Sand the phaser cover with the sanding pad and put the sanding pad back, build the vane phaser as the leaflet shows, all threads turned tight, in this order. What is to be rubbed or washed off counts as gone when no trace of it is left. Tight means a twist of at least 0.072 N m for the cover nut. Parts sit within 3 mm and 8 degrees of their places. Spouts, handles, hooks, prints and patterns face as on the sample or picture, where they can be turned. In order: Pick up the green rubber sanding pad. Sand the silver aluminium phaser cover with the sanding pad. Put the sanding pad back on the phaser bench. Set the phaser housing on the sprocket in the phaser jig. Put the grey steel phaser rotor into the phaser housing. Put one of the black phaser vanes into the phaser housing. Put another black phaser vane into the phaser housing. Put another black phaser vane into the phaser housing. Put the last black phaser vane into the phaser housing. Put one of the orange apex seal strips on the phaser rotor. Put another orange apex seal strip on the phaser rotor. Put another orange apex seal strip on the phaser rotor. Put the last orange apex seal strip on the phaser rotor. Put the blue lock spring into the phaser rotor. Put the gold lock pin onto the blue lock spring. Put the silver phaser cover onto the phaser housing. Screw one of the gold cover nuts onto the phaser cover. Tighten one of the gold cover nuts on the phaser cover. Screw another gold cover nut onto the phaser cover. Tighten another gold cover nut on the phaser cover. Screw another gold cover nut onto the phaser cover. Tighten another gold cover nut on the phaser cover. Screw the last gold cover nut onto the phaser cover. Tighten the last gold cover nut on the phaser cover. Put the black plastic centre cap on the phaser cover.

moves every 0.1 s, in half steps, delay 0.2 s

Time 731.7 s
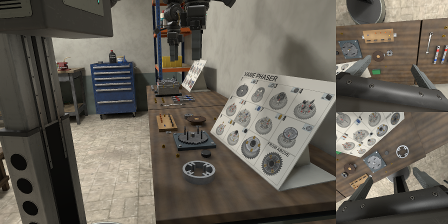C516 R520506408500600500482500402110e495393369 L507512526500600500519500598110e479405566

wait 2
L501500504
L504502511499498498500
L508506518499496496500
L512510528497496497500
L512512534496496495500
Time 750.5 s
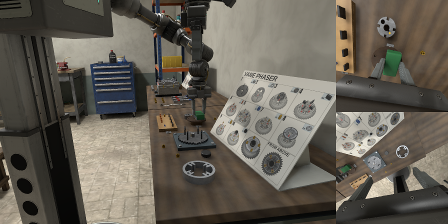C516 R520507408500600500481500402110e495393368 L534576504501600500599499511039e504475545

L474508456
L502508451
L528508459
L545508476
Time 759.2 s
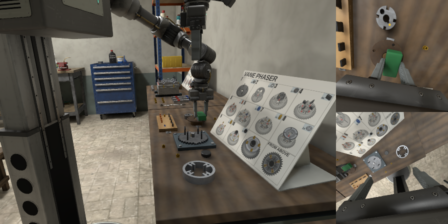C516 R520507408500600500482500402110e495393369 L537578499499600500599501511038e504480542

L447508495
L459508472
L478508455
L502508451
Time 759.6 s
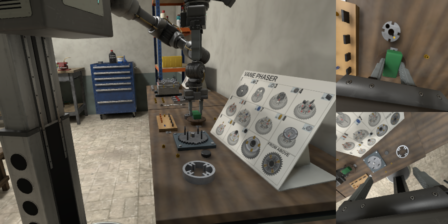C516 R520506408500600500481500402110e495393368 L530578504501600501599499511038e500479547

L527508457
L536508469
hold
hold
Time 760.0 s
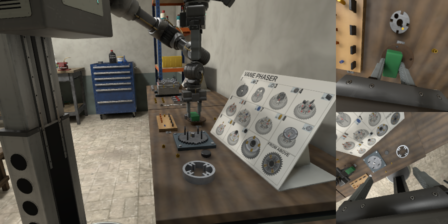C516 R520506409500600500482500402110e495393369 L529579497500600501599500511039e503481543

hold
hold
L503502497
L503500497497498499510
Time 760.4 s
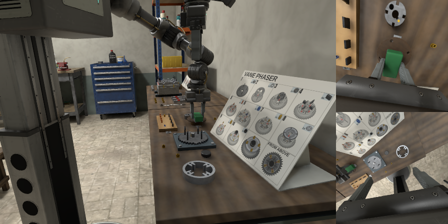C516 R520506408500600500482500402110e495393369 L532579495500600501599500511038e504482540

L501498497497498499509
hold
hold
hold
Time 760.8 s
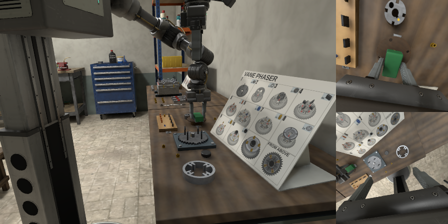C516 R520507408500600500482500402110e495393368 L533579495500600500599500512048e504482541

L500494500
L500488500
L502484499
L500486500
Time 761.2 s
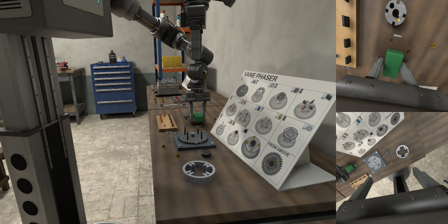C516 R520506408500600500482500402110e495393368 L532578495500600500599500512047e504482541

hold
hold
hold
L500500500500500500460
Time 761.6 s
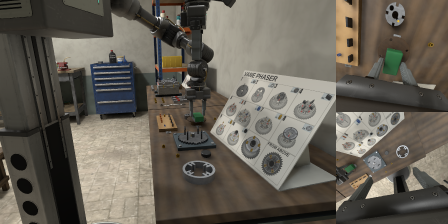C516 R520506408500600500482500402110e495393369 L533576495500600500599500512047e504480542

L500500500500500500460
L500498500500500500460
L500498500500500500460
L500500500500500500490
L500500500500500500490
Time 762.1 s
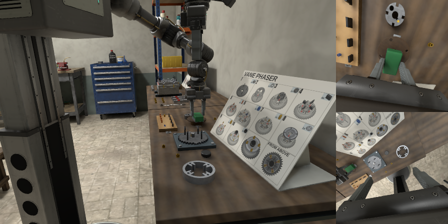C516 R520506408500600500482500402110e495393369 L533576495500600500599500512039e504480542

L499500498500500500490
L499500498500500500490
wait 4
L509504508
L525512519500502500500
L531516534
